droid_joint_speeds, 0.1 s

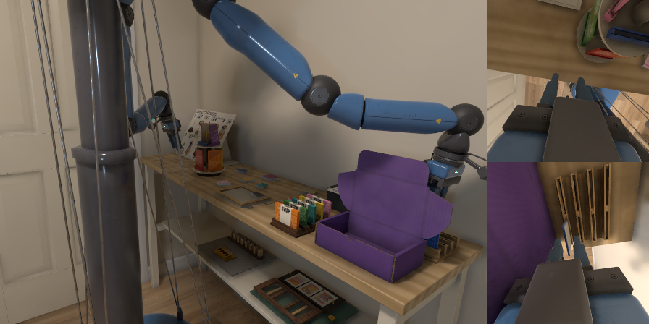R joints 68 43 45 3 -97 -140, 300 -729 966, 0 16 -99, 95 -31 -5, 24. L joints 24 -7 119 11 -97 -38, 418 318 972, 29 -8 -95, -30 -96 -1, 36. Torso joints 806. Base. Camera -573 -799 1253, 78 58 -23, 60 -80 2

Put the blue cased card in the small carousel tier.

[0.01, 0.09, -0.41, 0.00, 0.32, -0.02, 0.75, 0.00, 0.00, 0.00, 0.00, 0.00, 0.00, 0.62, 0.000, 0.000, 0.000, 0.00]
